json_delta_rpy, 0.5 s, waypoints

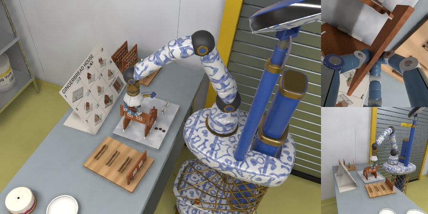R 464 131 176, 1 -5 -100, -1 100 -5, 4, tips 0 -13 147, 6 5 146, -7 5 145. Base. Camera 5 1003 1313, 23 -62 -74, -93 -38 3

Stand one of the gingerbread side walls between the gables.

{"arm": {"position": {"x": 1.4, "y": -5.3, "z": -5.3}, "rotation": {"roll": -1.3, "pitch": 2.0, "yaw": 0.8}, "grip": 0.00, "thumb": {"thumb_x": 0.0, "thumb_y": 9.7, "thumb_z": -4.6}, "index": {"index_x": -9.3, "index_y": -7.9, "index_z": -6.5}, "middle": {"middle_x": 7.0, "middle_y": -5.7, "middle_z": -4.8}}}
